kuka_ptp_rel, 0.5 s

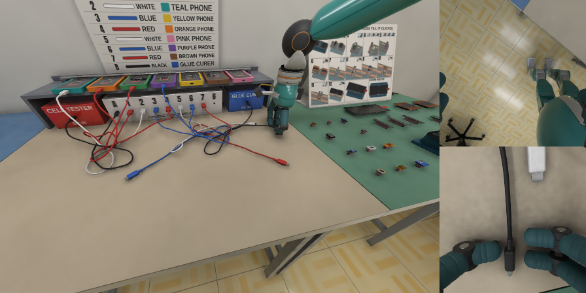R joints 27 92 -50 107 83 -60 75, 321 -476 -1, 0 0 -100, 66 -75 0, 19, tips 0 -19 129, 12 18 130, -12 17 130. L joints -3 145 30 86 -36 101 -69, 346 331 490, 0 0 -100, 0 -100 0, 126, tips 0 75 145, 12 -74 147, -12 -74 147. Torso joints 487. Base. Head -46 39. Camera 168 -61 255, 54 -56 -63, -72 -70 0

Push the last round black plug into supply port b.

R: GRIP(8.6)
R: SET_thumb({thumb_x 0.0, thumb_y 8.4, thumb_z -2.7})
R: SET_index({index_x 0.0, index_y -7.6, index_z -2.8})
R: SET_middle({middle_x 0.0, middle_y -7.8, middle_z -2.1})
L: PTP_REL {A1 0.07, A2 -0.02, A3 -0.01, A4 0.02, A5 -0.01, A6 0.02, A7 0.02}
